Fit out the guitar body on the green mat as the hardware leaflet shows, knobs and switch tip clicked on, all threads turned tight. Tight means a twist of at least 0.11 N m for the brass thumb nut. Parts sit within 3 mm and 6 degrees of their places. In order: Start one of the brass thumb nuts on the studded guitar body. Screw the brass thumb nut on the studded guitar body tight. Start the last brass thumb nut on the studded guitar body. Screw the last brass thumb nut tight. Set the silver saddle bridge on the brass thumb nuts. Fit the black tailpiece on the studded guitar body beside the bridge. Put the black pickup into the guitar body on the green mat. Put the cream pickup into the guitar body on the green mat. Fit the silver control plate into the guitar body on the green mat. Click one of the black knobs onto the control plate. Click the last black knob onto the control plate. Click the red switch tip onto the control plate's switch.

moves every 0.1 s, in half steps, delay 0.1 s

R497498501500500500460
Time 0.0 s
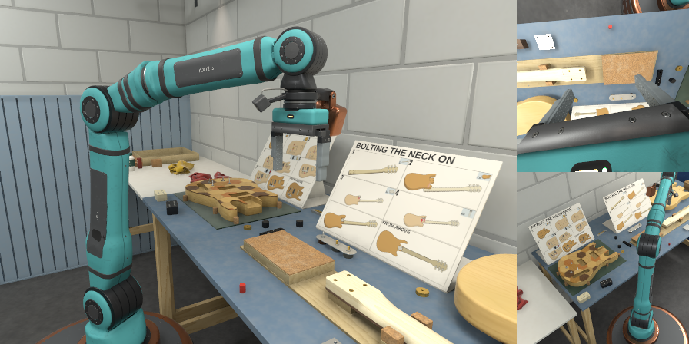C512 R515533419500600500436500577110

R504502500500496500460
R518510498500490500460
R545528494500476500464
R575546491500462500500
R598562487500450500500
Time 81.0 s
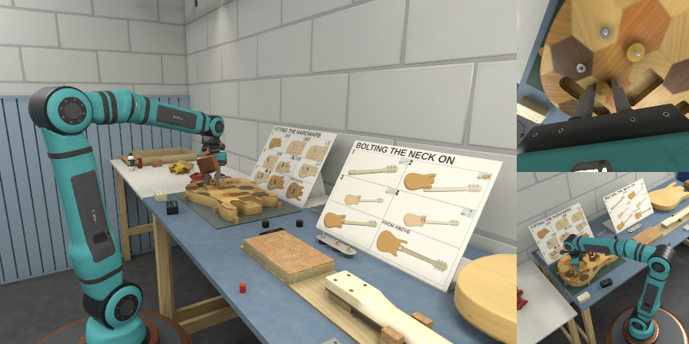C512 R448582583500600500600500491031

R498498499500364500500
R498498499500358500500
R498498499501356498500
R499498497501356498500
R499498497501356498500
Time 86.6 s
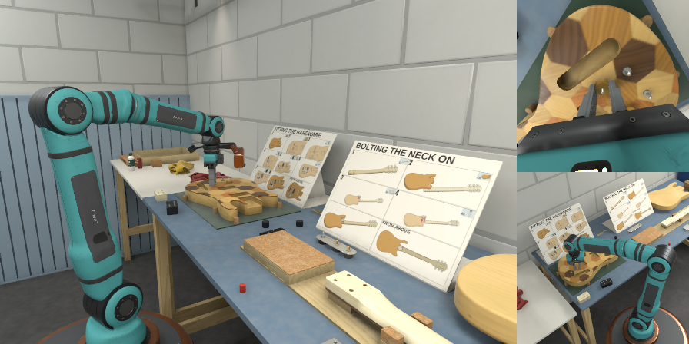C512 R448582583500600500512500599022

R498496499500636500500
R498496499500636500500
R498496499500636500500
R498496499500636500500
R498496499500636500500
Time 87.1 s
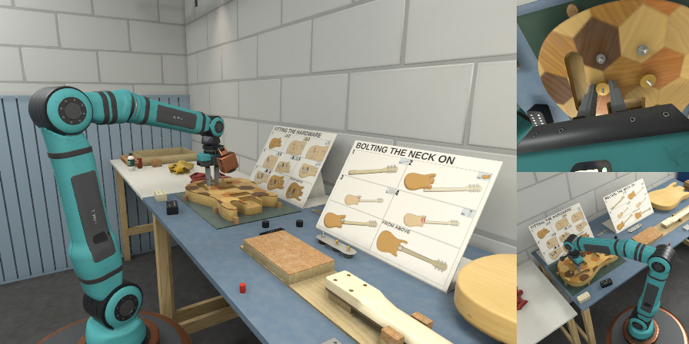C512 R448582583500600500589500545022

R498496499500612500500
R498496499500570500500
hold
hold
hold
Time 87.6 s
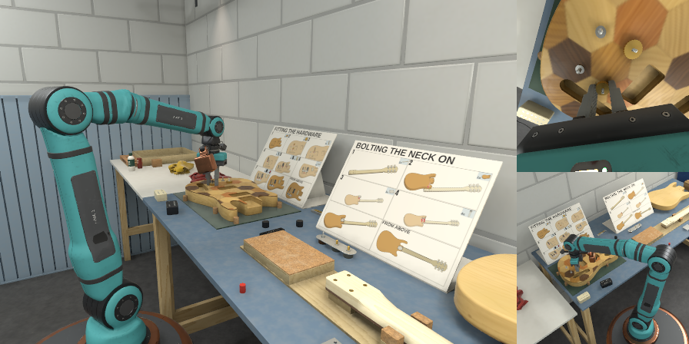C512 R447582583500600500597500478022

hold
R498496499500500500510
R498496499500500500509
hold
hold
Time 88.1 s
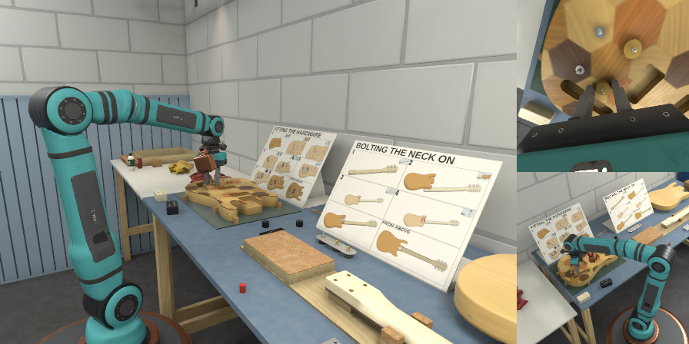C512 R447582583500600500597500477031

R501500498500498500500
R501500498500490500500
R499500497500472500500
R499498497500434500500
R498498499500398500500
R498498499500372500500
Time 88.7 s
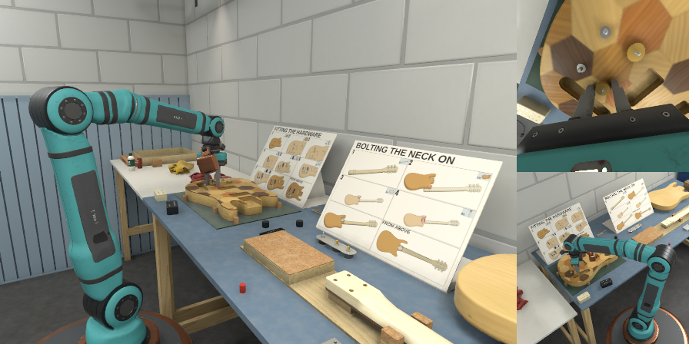C512 R447582583500600500600500491031

R498498499501360498500
R499498497501356498500
R499498497501356498500
R499498497500356500500
R498498499500356500500
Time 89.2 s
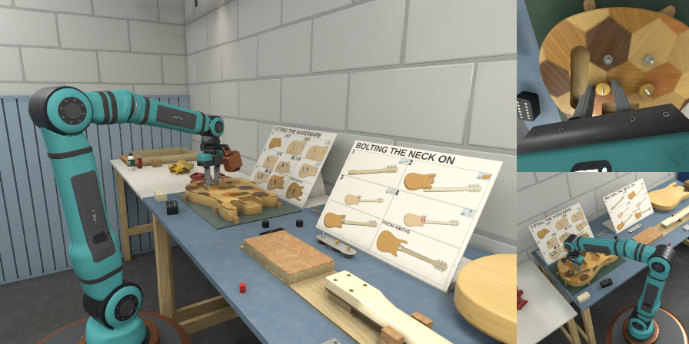C512 R447582583500600500563500578031

R498498499500356500500
R499498497500358500500
R499498497502358501500
R501498498502358501500
R501498498502356501500
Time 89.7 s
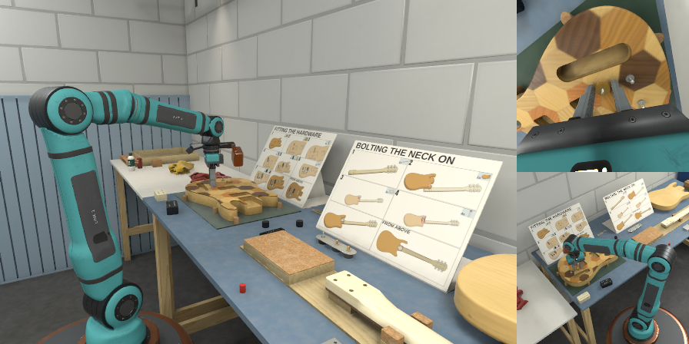C512 R447582583500600500465500594031

R500498500500356500500
R498498499500356500500
R498498499500356500500
R499498497500356500500
R499496497500356500500
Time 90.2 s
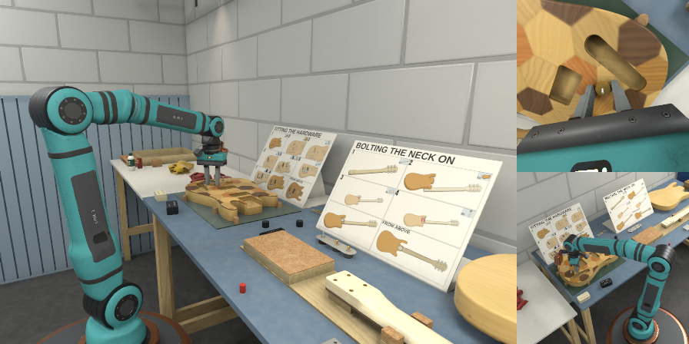C512 R447582583500600500402500517031

R499496497500358500500
R498498499500358500500
R498498499500358500500
R500498500500356500500
R501498498500356500500
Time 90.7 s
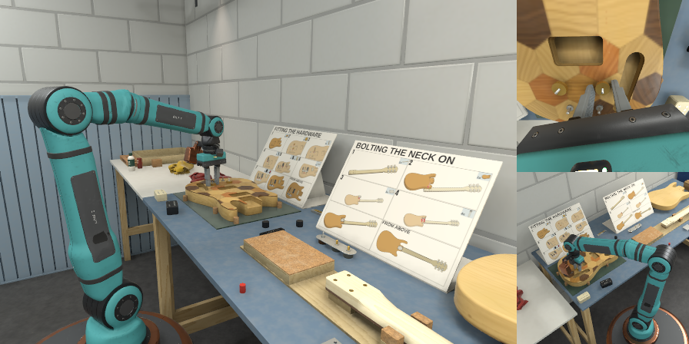C512 R447582583500600500435500424031

R501498498500356500500
R499498497500356500500
R498498499498364499500
R498498499498402499500
hold
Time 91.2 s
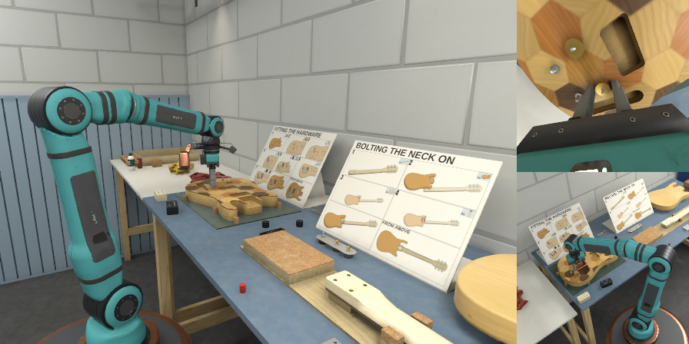C512 R448582583500600501532501405031

hold
R499498497500496500500
hold
R499498497500500500469
hold
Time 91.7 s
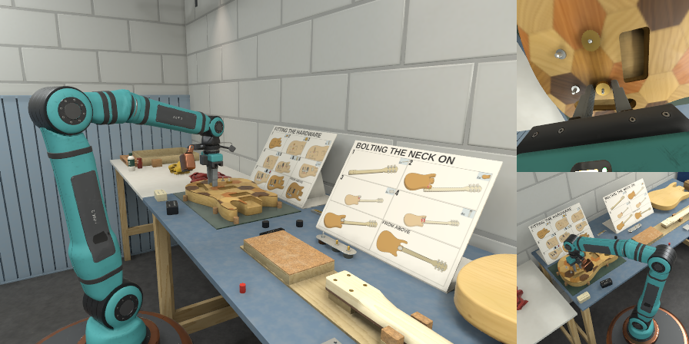C512 R448582583500600500553500415031

hold
hold
R498498499500508500500
R498498499500544500500
R498498499500586500500
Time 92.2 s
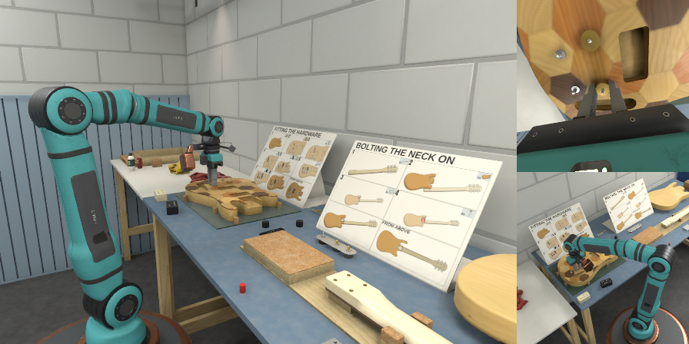C512 R447582583500600500551500414022

R498498499500618500500
R498498499500632500500
R499498497500636500500
R499498497500636500500
R499498497502636501500
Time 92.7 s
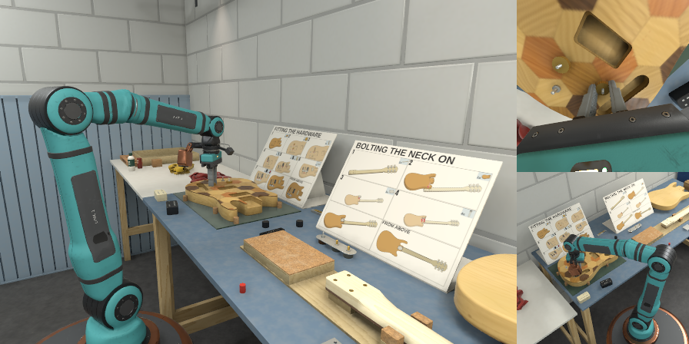C512 R447582583500600500469500405022

R498498499500636500500
R498498499500636500500
R498498499500636500500
R498498499502636501500
R499498497500636500500
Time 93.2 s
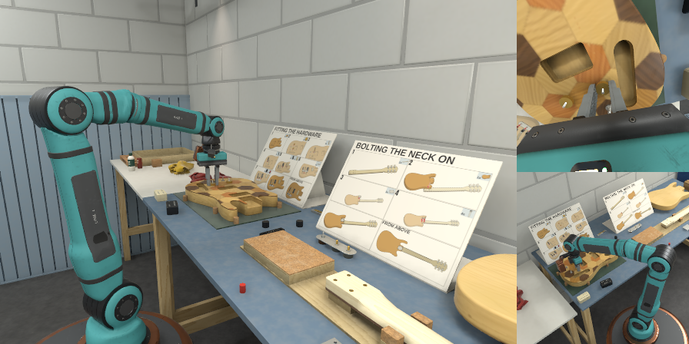C512 R447582583500600500404500474022

R499498497501636498500
R499498497501636498500
R498498499501636498500
R498496499500636500500
R498496499500636500500
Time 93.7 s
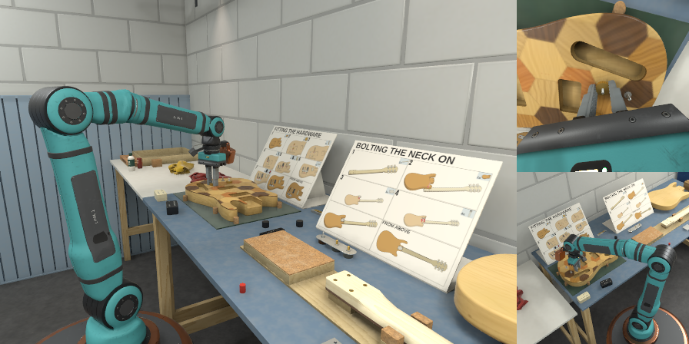C512 R447582583500600500425500566022

R498496499500634500500
R498496499500616500500
R499496497500596500500
R498496499500572500500
R498496499500554500500
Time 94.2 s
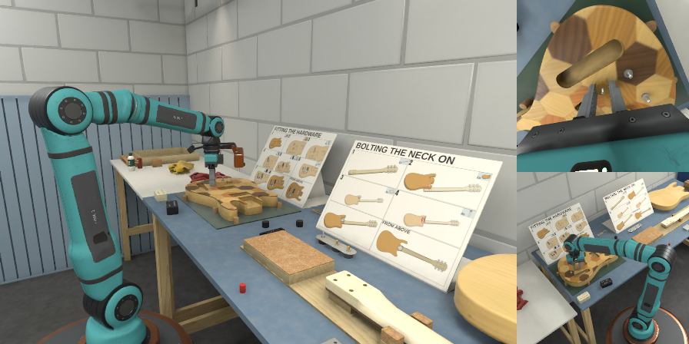C512 R448582583500600500499500600022

R498496499500532500500
hold
hold
hold
hold
R501496498500504500510
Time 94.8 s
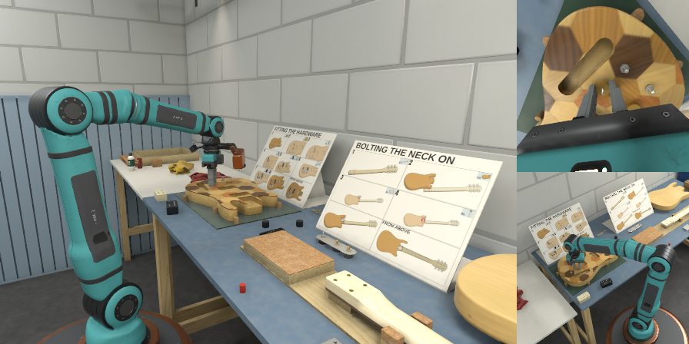C512 R447582583500600500517500599023

hold
R499498497
hold
hold
hold
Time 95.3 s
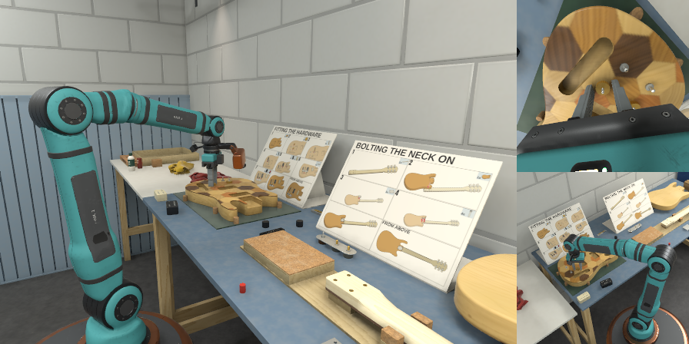C512 R448582583500600500518500598033

R498482499
R501466498
R509450493500498496500
R523444485498494493500
R553452469500488485500
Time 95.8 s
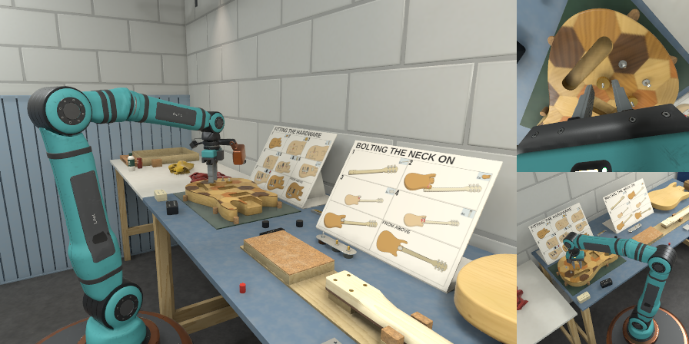C512 R448577582501600500518500598033

R581468452498482478500
R606482438498476471500
R619490431497474469500
R625494428499472465500
R627496427499472465500
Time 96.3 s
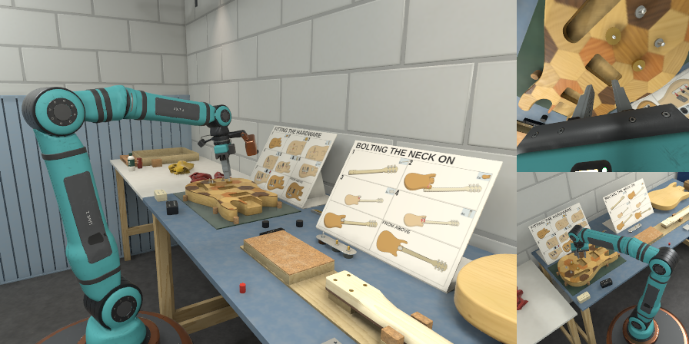C512 R467571572517599500503499600033

R627496427501472464500
R627496427503472465500
R626496429504472463500
R626494429506472464540
R626494431508474464540
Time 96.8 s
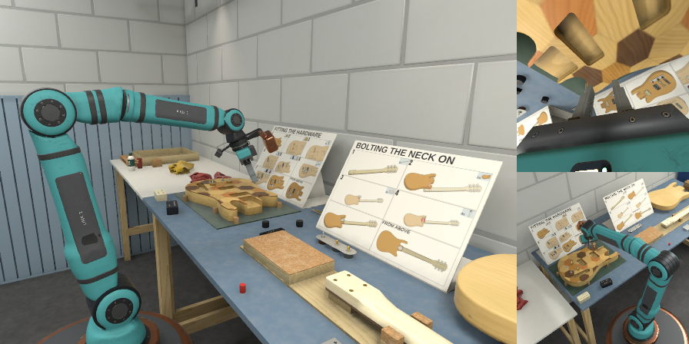C512 R493571557539592507483499599033

R626496431509474465540
R626496431509474465540
R626498431511472466528
R625500433511472466500
R622504434513472466500
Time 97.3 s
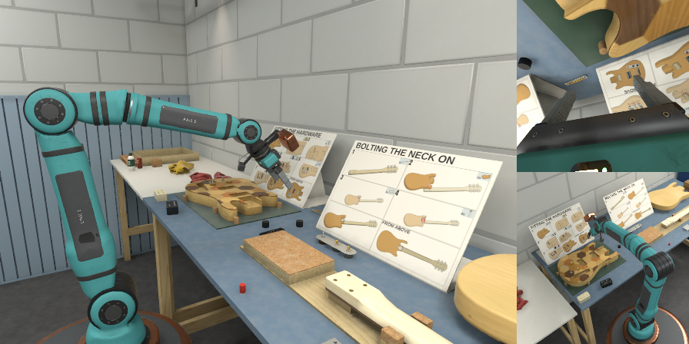C512 R519570543556579523463499593104

R615514436514476469500
R606524438514478471500
R589542447512482475500
R571560457510486480500
R545562473507490488500
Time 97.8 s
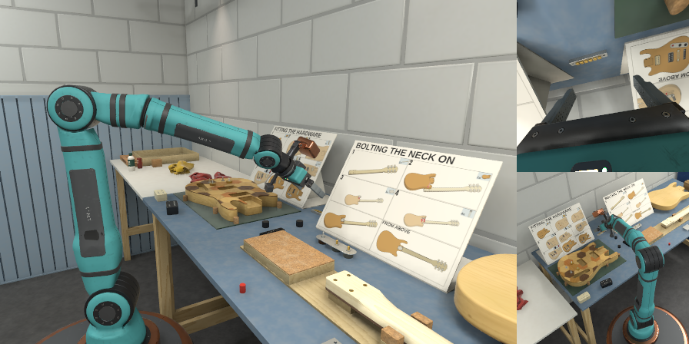C512 R541575531565564541448499585104

R523554485
R506534496501498496500
hold
hold
hold
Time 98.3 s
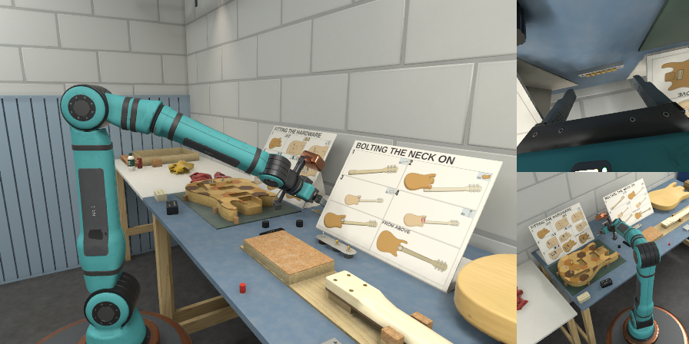C512 R546585529567560544445499584104

hold
hold
hold
R497496501
hold
hold
R497498501
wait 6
R501506503
R506516507
R512528509
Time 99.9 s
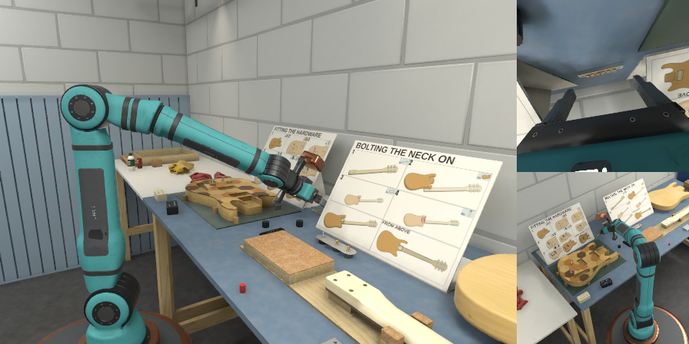C512 R546585529567560544445500584104

R513532510
R512530509
R508524507
hold
R501504503
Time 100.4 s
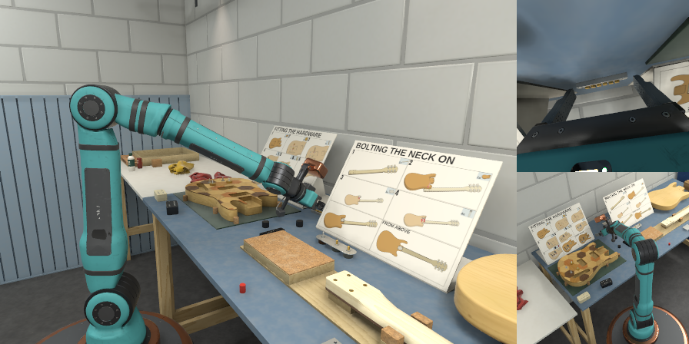C512 R549592531567560544445500584104

hold
hold
R497498501500500500460
R497498501500500500460
R497498501500500500460
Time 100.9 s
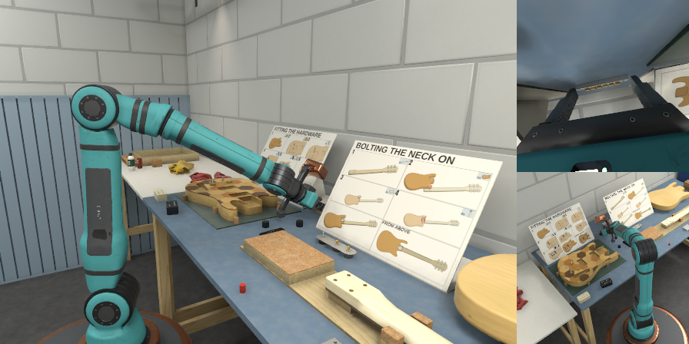C512 R549592531567560544445500584088

R497498501500500500490
R498498499500500500490
R498498499500500500490
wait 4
R497480501
R497460501
R497430501
R493410502
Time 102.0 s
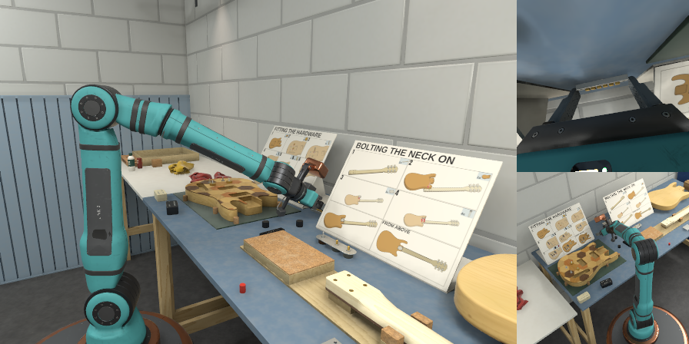C512 R549590531567560544445499584087

R480408512499492497500
R461420523501482498500
R431440546500468500500
R405454562500456500500
R385466575500446500500
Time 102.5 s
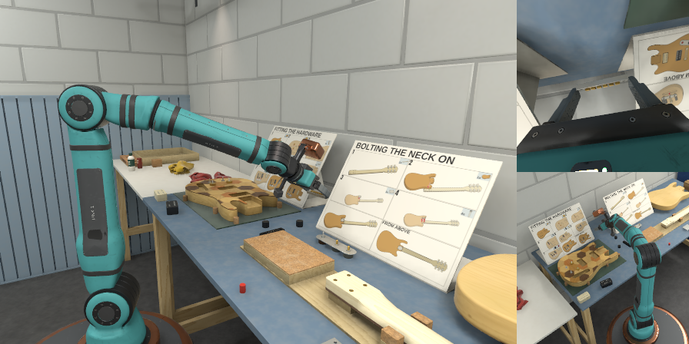C512 R544574534563560549439500579087

R377476579500442500500
R374484580502442501500
R375488578502442501500
R373490577502440501500
R373492577500440500500
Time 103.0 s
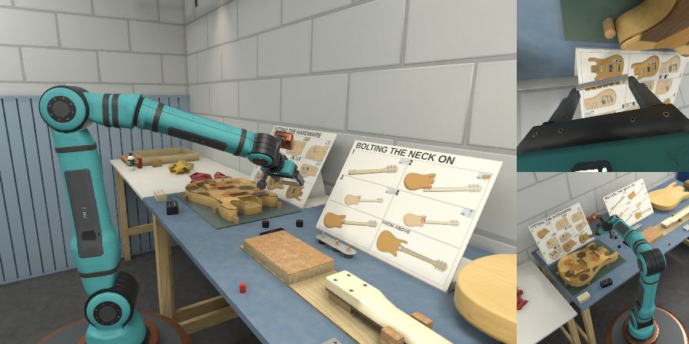C512 R520569551540560569413501550087

R371492576500440500500
R372492574499442502500
R370494574501440503500
R371494572501440503500
R372494570502440501500
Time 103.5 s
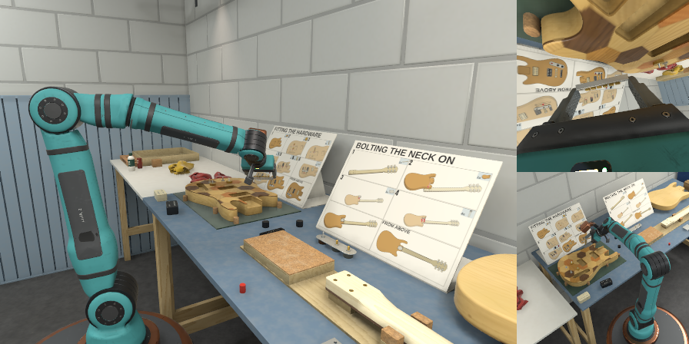C512 R494568567509561579401501511087

R372494570502442501500
R372496568502442501500
R377498568501442503500
R389504560499448502500
R406508549499456502500
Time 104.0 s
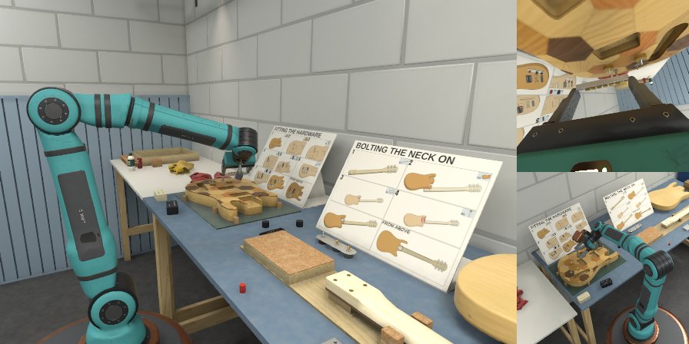C512 R468568581476561576405501470087

R431512533500468500500
R457514522502480501500
R479512511502490501500
hold
hold
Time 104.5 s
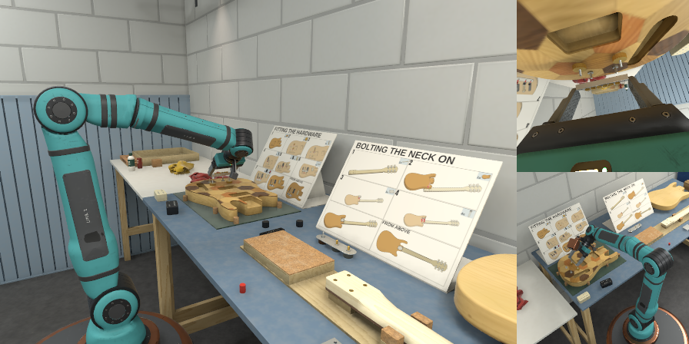C512 R455570589460560569414500449087

hold
hold
hold
R501498498
R501500498
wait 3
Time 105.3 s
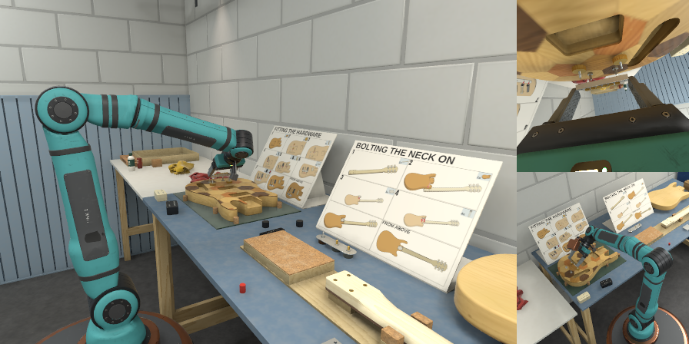C512 R455571589459560569414500449087

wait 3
R499500497
R499504497
R497508497
R496512499
R496512499
R498512499
R499512497
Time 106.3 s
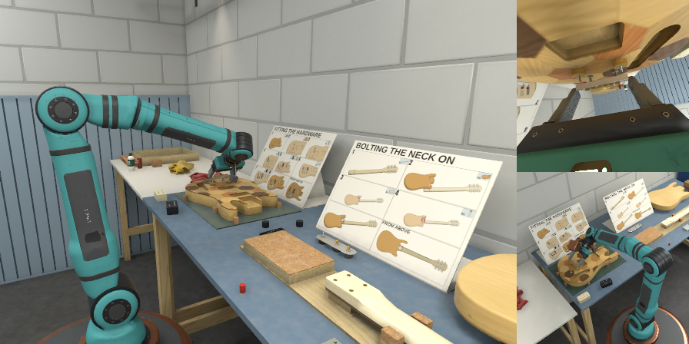C512 R455573589459560569414500449087

R499512497
R499512497
R498512499
R498510499
R498506499
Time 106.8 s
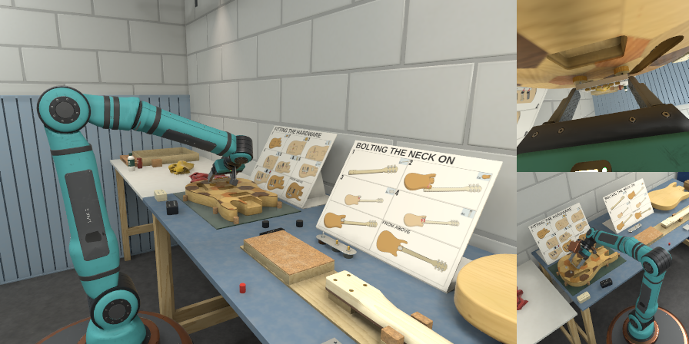C512 R455576589459560569414500449087

hold
hold
R498500499500500500511
hold
hold
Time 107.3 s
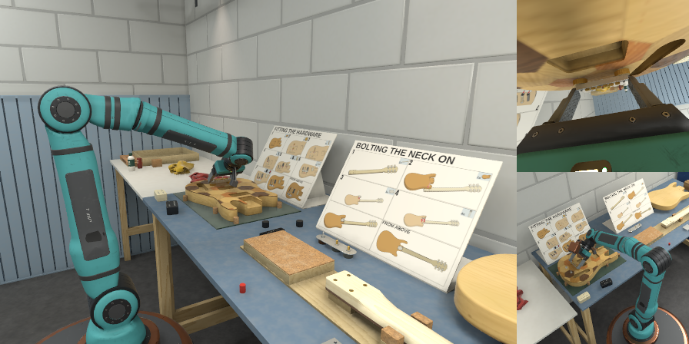C512 R455577589459560569414500449096

hold
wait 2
R499482497
R501466496
R506448490499508497500
R514444480495520496500
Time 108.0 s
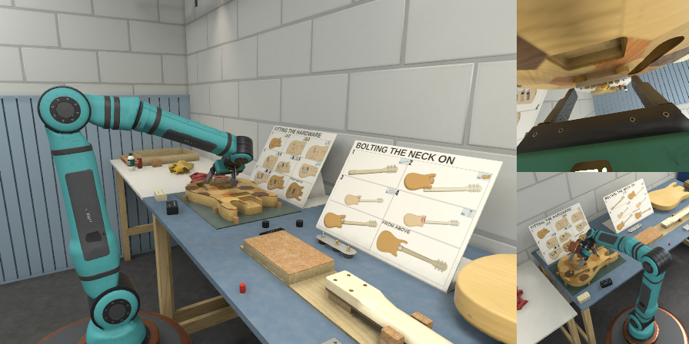C512 R455575589459560569414500449098

R527456459491540494500
R539472440487558495500
R550488423483572495500
R555496414480580496500
R560502407480582496500
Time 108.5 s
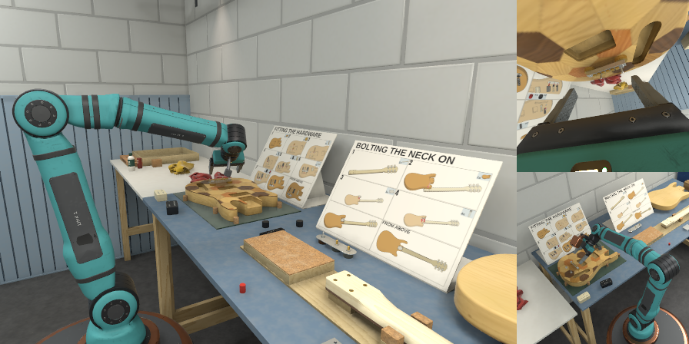C512 R461568580481566573403499475098

R559504405479584498500
R558504402478584502500
R556502402479584505500
R555504399478584506500
R553504398480584507500
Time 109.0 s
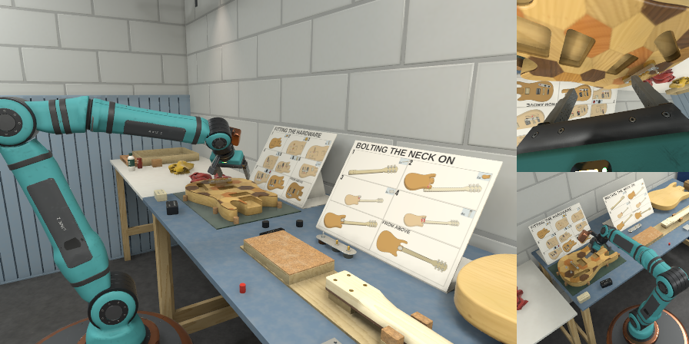C512 R472568561521577561406499534098

R551506397481584510500
R550506399482586512497
R548508399485586516500
R546508398487584516500
R545508397489584517500
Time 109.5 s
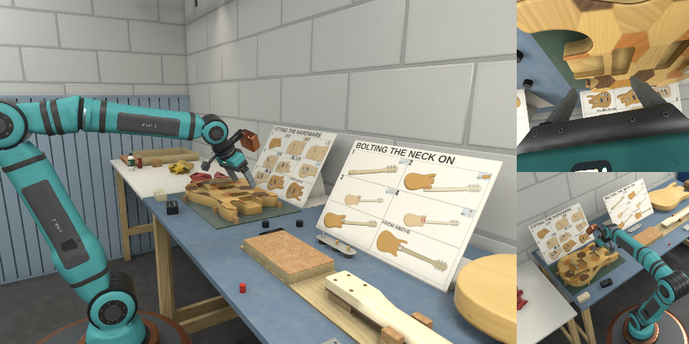C512 R483570540541586531442499581095

R542510398491584518500
R541512400492584520500
R539512399496584522500
R539512401498584521500
R537514401500584522500
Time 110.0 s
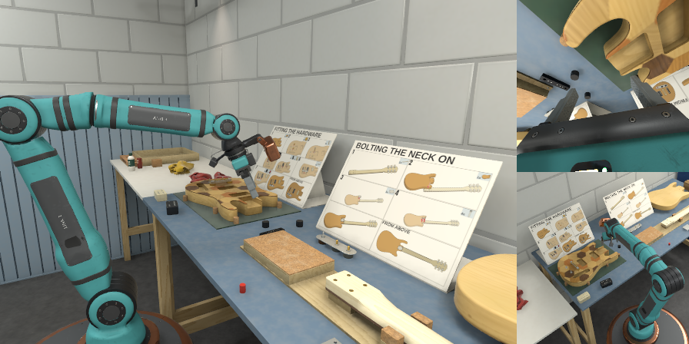C512 R492572520538592502498499600095

R535516404503584520500
R535520404505584521500
R536524409508582518500
R534530412511580517500
R530538424511570515500
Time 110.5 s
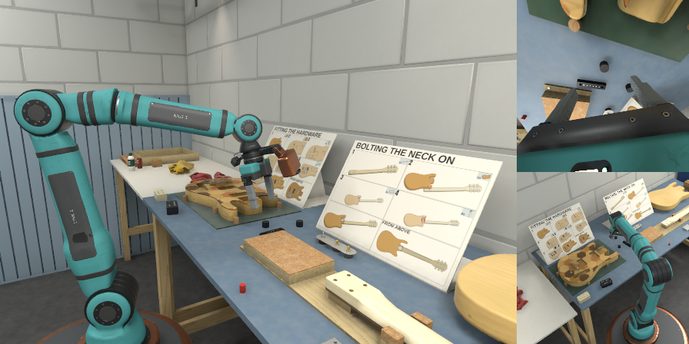C512 R499576500520597488555499584095

R524544439508558512500
R516546459505538509500
R506538479
R501526492502508501500
hold
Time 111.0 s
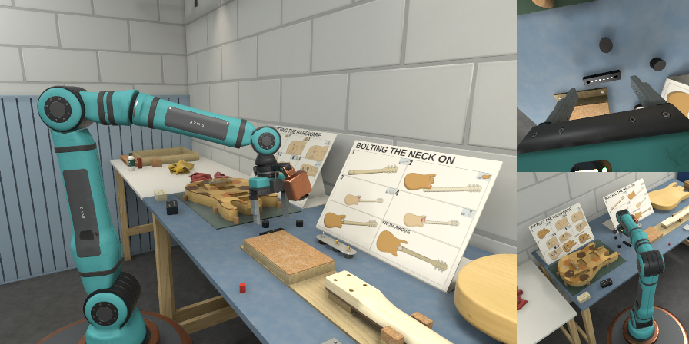C512 R504585488508599489582500557095

hold
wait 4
R496496500
hold
hold
hold
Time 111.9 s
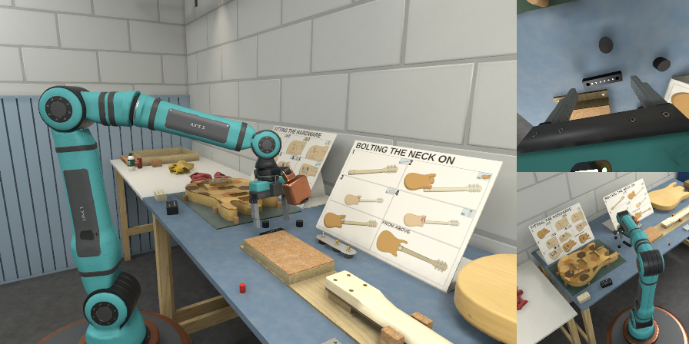C512 R504586488508599489583500556095

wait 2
R498514499
R499528497
R499540497
R499538497
R499526497
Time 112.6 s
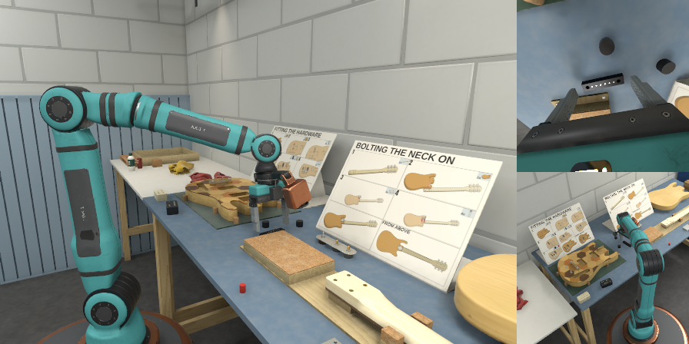C512 R504590488508599489583500556095

hold
hold
hold
R497498501500500500460
R497498501500500500460
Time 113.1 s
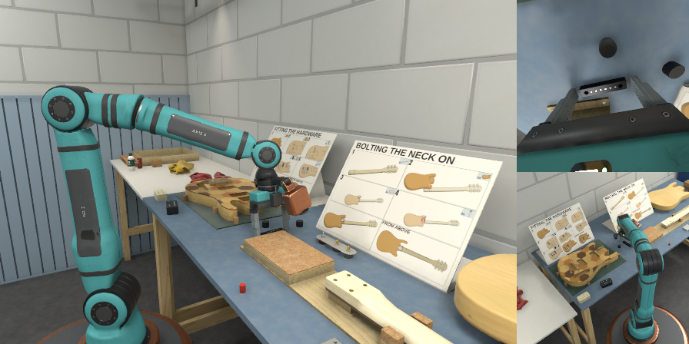C512 R504594487508599489583500556095

R497498501500500500460
R498498499500500500490
R498498499500500500490
R498498499500500500490
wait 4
R498480499
R498460499498498499500
R498436499498492499500
R497424503500486500500
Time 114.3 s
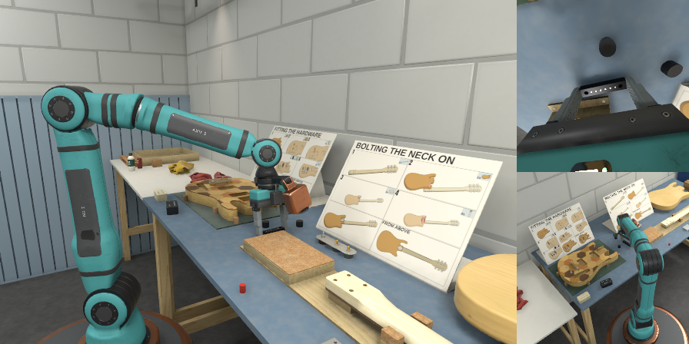C512 R504591487508599489582500557080

R489426517500474500500
R482434536500460500500
R467446562500442500500
R458454585500430500500
R450460601500420500500
